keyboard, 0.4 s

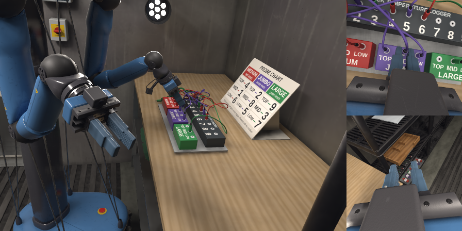R -71 273 413, 70 37 -61, -65 0 -76, 27. L 79 460 1066, 58 80 12, 20 0 -98, 10. Base. Camera 581, 4 44 89, 100 -10 0

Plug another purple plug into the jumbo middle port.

L> f4 s1 x10
